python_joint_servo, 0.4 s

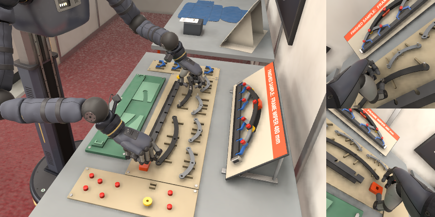R joints 9 28 -13 97 26 -54 4, 559 -259 24, 13 3 -99, 97 21 14, 22, tips 17 21 107, 17 72 108, 6 44 74, -10 40 66, -22 39 59. L joints 20 31 -38 102 7 -75 53, 536 206 26, 0 0 -100, -98 -21 0, 14, tips 18 -26 107, 17 -68 107, 6 -43 75, -10 -40 66, -21 -39 59. Torso joints 767. Camera 865 -791 658, -34 74 -58, 90 43 2
right.servo_j([0.153, 0.480, -0.232, 1.698, 0.460, -0.945, 0.069])
right.gripper.move(0.022)
right.move_thumb(0.017, 0.021, 0.107)
right.move_index(0.017, 0.072, 0.108)
right.move_middle(0.006, 0.044, 0.074)
right.move_ring(-0.010, 0.040, 0.066)
right.move_little(-0.022, 0.039, 0.059)
left.servo_j([0.344, 0.537, -0.659, 1.782, 0.130, -1.308, 0.920])
left.gripper.move(0.014)
left.move_thumb(0.018, -0.026, 0.107)
left.move_index(0.017, -0.068, 0.107)
left.move_middle(0.006, -0.043, 0.075)
left.move_ring(-0.010, -0.040, 0.066)
left.move_little(-0.021, -0.039, 0.059)
torso.move(0.767)

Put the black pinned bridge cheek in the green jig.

right.move_thumb(0.016, 0.021, 0.107)
right.move_index(0.016, 0.072, 0.108)
right.move_middle(0.006, 0.044, 0.075)
right.move_little(-0.021, 0.039, 0.058)
left.servo_j([0.326, 0.525, -0.667, 1.735, 0.106, -1.253, 0.928])
left.gripper.move(0.009)
left.move_thumb(0.018, -0.031, 0.107)
left.move_index(0.017, -0.064, 0.108)
left.move_middle(0.006, -0.044, 0.075)
left.move_little(-0.021, -0.039, 0.060)
